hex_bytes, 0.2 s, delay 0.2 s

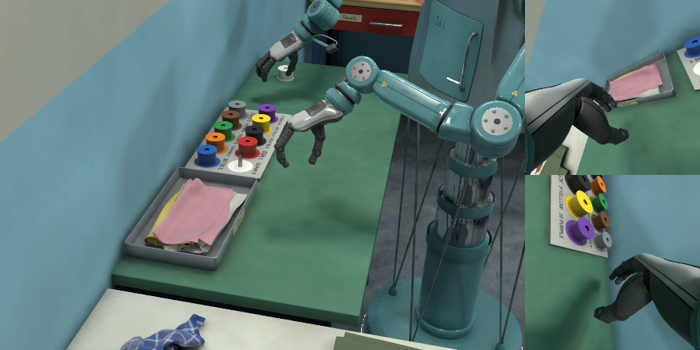R 57 833 2049, -18 91 36, -90 0 -44, 63, tips 15 8 124, 21 86 126, 4 86 125. L 92 770 1426, -12 99 -5, 93 13 33, 50, tips 15 -15 124, 21 -79 125, 4 -79 125. Base. Camera 917, 1 49 87, 100 -2 0

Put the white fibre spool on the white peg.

6C96ED89C8008008005577FB7F28008008008008008008008008008008008008007A7800800800800800800800800800800800800
